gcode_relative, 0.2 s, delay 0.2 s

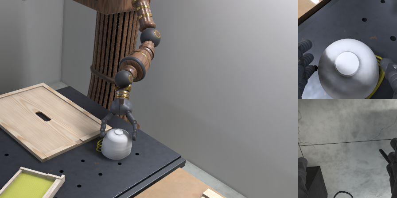R 699 -236 254, 0 0 -100, 0 100 0, 126, tips 0 -75 145, 23 74 147, 0 74 147, -23 74 147. L 577 740 81, 52 50 -69, 63 -77 -9, 107, tips 0 63 145, 23 -62 146, 0 -62 147, -23 -61 146. Camera 1529 1577 942, -70 -53 -47, -66 74 15

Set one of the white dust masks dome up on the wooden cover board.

T1 G91 G1 X-1.1 Y1.7 Z0.2 A0.0 B0.0 C0.1 S126.1
T2 G91 G1 X-4.0 Y1.4 Z-5.3 A0.0 B0.0 C0.1 S104.6
T2 M100 (thumb) 0.0 1.4 0.9
T2 M100 (index) 0.0 -2.8 0.0
T2 M100 (middle) 0.0 -2.9 0.0
